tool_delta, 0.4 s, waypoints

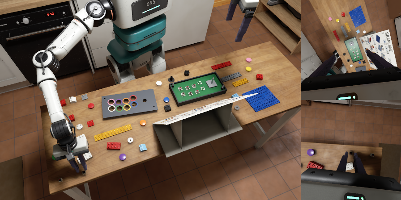R -311 991 303, 7 97 -25, -96 0 -27, 23. L 352 633 792, 0 100 0, 8 0 -100, 128. Base. Camera 1046, -1 83 55, 100 1 0

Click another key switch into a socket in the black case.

R495500534500500500500 L500500500 B500500500
